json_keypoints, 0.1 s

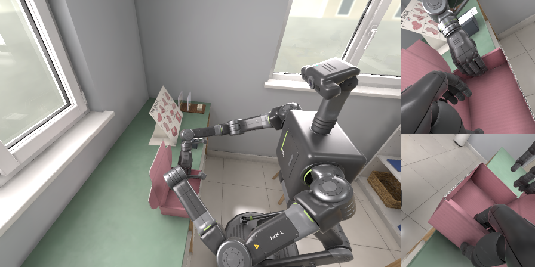R 510 -113 780, 0 5 -100, -12 99 5, 4, tips 15 44 122, 20 63 124, 4 62 123, -12 61 120, -28 62 109. L 516 53 878, 0 0 -100, -26 97 0, 57, tips 15 -11 124, 21 -83 125, 4 -83 125, -12 -83 122, -28 -85 109. Base. Camera 378 580 1611, 8 -79 -61, -99 -13 3
{"right": {"points": [510.1, -118.7, 899.7, 511.0, -124.6, 779.3, 508.2, -101.1, 780.4], "thumb": [14.9, 44.1, 122.3], "index": [19.9, 63.3, 124.2], "middle": [4.2, 62.3, 123.2], "ring": [-12.5, 61.4, 120.3], "little": [-27.5, 61.7, 108.5]}, "left": {"points": [516.5, 53.1, 998.4, 506.6, 90.1, 878.3, 526.2, 15.6, 878.4], "thumb": [15.1, -10.8, 123.9], "index": [21.1, -82.6, 125.1], "middle": [3.6, -83.1, 125.0], "ring": [-12.2, -83.4, 121.5], "little": [-27.6, -85.2, 108.8]}, "base": [0.0, 0.0, 0.000]}

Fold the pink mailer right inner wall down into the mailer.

{"right": {"points": [511.4, -122.7, 899.6, 512.0, -126.8, 779.2, 509.7, -106.9, 780.2], "thumb": [15.7, 65.7, 111.3], "index": [19.9, 48.6, 119.2], "middle": [4.7, 57.1, 121.2], "ring": [-12.4, 60.1, 119.8], "little": [-27.4, 62.2, 108.9]}, "left": {"points": [517.7, 52.0, 998.2, 509.6, 82.7, 878.2, 525.3, 20.9, 878.3], "thumb": [15.1, -19.8, 123.9], "index": [21.1, -73.6, 125.1], "middle": [3.6, -75.1, 125.0], "ring": [-12.2, -75.4, 121.5], "little": [-27.6, -75.2, 108.9]}, "base": [0.1, 0.1, 0.000]}
